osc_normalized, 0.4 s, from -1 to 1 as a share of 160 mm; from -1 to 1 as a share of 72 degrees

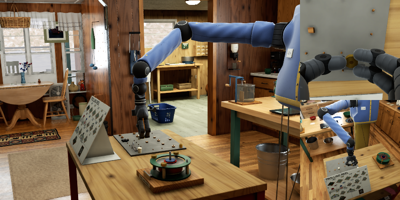R 823 -314 909, -4 2 -100, -12 99 2, 10, tips 0 -17 158, 15 15 160, -15 16 160. Base. Camera 1013 1394 1396, -13 -98 -17, -99 14 -3

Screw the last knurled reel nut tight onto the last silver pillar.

[-0.115, 0.411, 0.062, 0.021, -0.009, 0.492, 1.00, 0.000, 0.000, 0.000, 0.000, 0.000, 0.000, 0.000, 0.000, 0.000, 0.000, 0.000, 0.000]
